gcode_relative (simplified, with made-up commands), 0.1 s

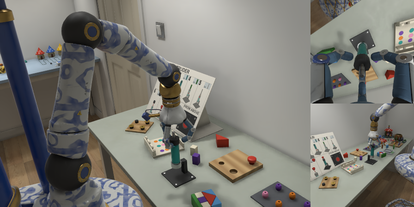R 357 259 947, 1 -1 -100, 52 85 0, 46, tips 0 -31 132, 27 15 132, -27 16 133. Base. Camera 271 -634 1494, 3 92 -40, 99 -8 -9

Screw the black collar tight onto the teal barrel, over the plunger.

G91 G1 X-0.4 Y-0.2 Z0.1 A0.0 B0.4 C11.8 S46.5
